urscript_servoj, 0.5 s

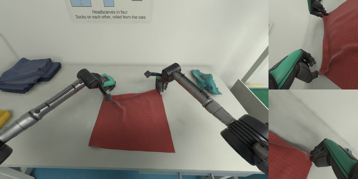R joints 56 19 -46 63 29 -65 29, 656 -146 813, -9 0 -100, 100 2 -9, 0, tips 15 44 124, 22 53 126, 3 50 126, -13 47 122, -27 48 109. L joints 49 35 -51 90 33 -57 -4, 615 150 851, 27 27 -92, -75 66 -2, 22, tips 15 -28 124, 21 -66 125, 4 -65 125, -13 -66 122, -28 -68 109. Torso joints 266. Base. Head 0 38. Camera 130 0 1324, 72 0 -69, 0 -100 0
servoj([0.9687, 0.3342, -0.8073, 1.1033, 0.5115, -1.1308, 0.5144]) # right
rq_move(255) # right
set_thumb([0.015, 0.044, 0.124]) # right
set_index([0.022, 0.053, 0.126]) # right
set_middle([0.003, 0.050, 0.126]) # right
set_ring([-0.013, 0.047, 0.122]) # right
set_little([-0.027, 0.048, 0.109]) # right
servoj([0.8623, 0.6095, -0.8923, 1.5704, 0.5815, -0.9957, -0.0723]) # left
rq_move(197) # left
set_thumb([0.015, -0.028, 0.124]) # left
set_index([0.021, -0.066, 0.125]) # left
set_middle([0.004, -0.065, 0.125]) # left
set_ring([-0.013, -0.066, 0.122]) # left
set_little([-0.028, -0.068, 0.109]) # left
set_torso([0.266])
set_base([0.000, 0.000, 0.0000])
set_head([-0.0012, 0.6611])

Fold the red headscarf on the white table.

set_thumb([0.019, 0.073, 0.107]) # right
set_index([0.019, 0.031, 0.117]) # right
set_middle([0.005, 0.038, 0.120]) # right
servoj([0.8357, 0.6166, -0.9264, 1.5404, 0.5784, -0.9098, -0.1630]) # left
rq_move(196) # left
set_index([0.021, -0.065, 0.125]) # left
set_base([0.000, 0.000, -0.0001])
